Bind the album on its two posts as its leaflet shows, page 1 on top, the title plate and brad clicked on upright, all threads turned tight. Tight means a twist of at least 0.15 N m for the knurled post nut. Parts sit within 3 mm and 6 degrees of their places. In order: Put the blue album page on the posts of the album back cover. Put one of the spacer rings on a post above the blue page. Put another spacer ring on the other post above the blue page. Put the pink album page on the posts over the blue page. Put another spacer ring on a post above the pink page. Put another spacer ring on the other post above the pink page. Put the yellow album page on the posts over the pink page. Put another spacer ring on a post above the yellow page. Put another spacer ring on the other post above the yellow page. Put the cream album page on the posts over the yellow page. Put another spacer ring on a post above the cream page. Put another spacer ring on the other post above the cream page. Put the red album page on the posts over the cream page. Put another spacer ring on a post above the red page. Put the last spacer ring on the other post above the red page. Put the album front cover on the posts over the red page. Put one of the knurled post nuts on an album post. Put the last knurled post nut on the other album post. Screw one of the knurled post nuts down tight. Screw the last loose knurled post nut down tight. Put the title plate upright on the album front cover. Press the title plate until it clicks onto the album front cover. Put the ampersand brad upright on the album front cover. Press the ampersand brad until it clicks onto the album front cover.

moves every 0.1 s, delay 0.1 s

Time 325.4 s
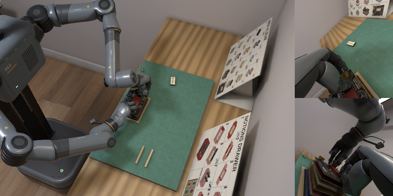C554 R486777443553559561539419544000t523544580i523538619m506544575r487541566e394722360 L498776464500600500455500411021t517472624i525434625m506435625r487460566e455704524

L500500501500498500500t500490497i500505498m500504498r500500497
Ri501509504 Lt500493498i500504499m500504499
Lt501494498i500504499m500503499r500500497
Lt501493498i500504499r500500497
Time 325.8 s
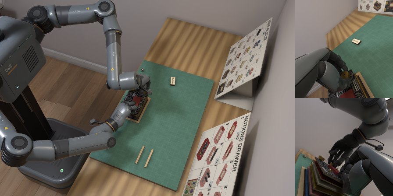C554 R486777443553559561539419544000t523544580i523537618m506544575r487541566e394722359 L498776464501600500463501407017t517469623i525434624m506436624r487460564e456704521

L501500501500502501500t501492498i500505499m500504499
L501500501500513501500r500500497
Ri501509505 L501500502500527500500
L501500502499541500500r500499497
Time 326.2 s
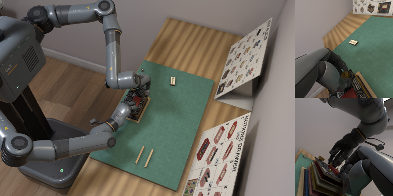C554 R486777443553559561539419544000t523544580i523537618m506544575r487541566e394722360 L498776463500600501450501413017t517469623i525435624m506436624r487460560e455703523

Ri501508504 L501500502499550501500t501491498i500505499e489488538
L501500502500553501500t501490497i500506498m500504498r500499498
L501501502500554500500t501488497m500504498r500499498
L501501502499554500500t501487496i499506498m500505498r500499499e479492541
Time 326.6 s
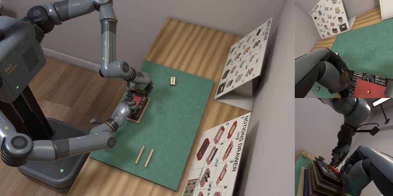C554 R486777443553559561539419544000t523544580i523537618m506544575r487541566e394722360 L498776464500600501404500470016t518469623i525436624m506437624r487458557e451699538

L501500503499554501500m500504498
Ri501508504 L501500503499554501500r500499500
L501501503499552501500e485488518
Ri501507504 L502501502499544501500e493482504
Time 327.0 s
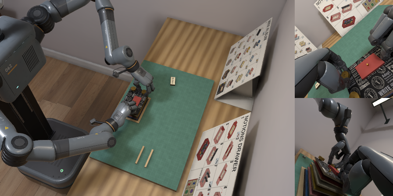C554 R486777443553559561539419544000t523544580i523537618m506544575r487541566e394722360 L497776464500600501414499550015t518468623i525435624m506437624r486457557e442696553

L502500502499533501500
L502500502499527500500
Ri500506504 L503500502499525500500
L503500502500525500500
